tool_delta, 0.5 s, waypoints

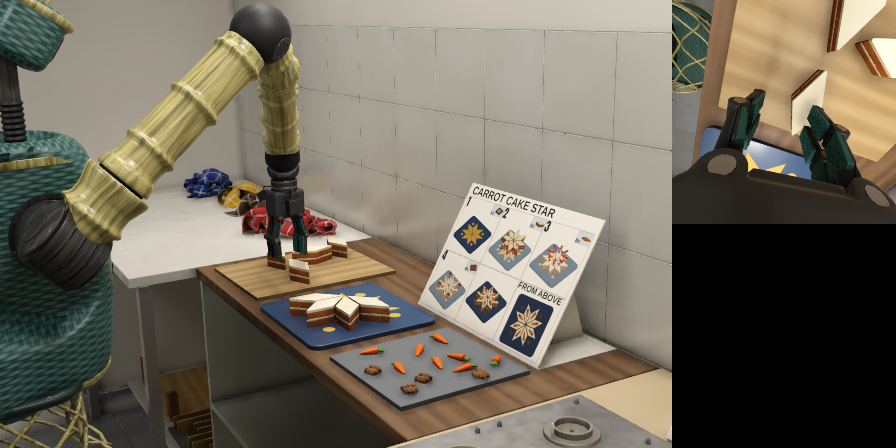R -139 581 2049, 0 100 0, 84 0 55, 58. Base. Camera 677, -1 25 97, 100 4 0

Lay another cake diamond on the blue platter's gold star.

R665558506499501556500 B500500500
